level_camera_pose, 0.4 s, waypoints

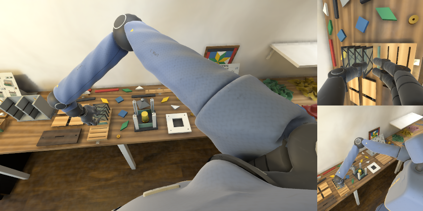R -437 767 528, -4 90 44, 1 44 -90, 13, tips 0 -18 177, 15 17 178, -15 17 178. Base. Camera 902, 0 77 64, 100 0 0
R391692382496590544501544410013t500500500i500500500m500500500 B500500500

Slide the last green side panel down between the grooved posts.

R391712383496589546507546412013
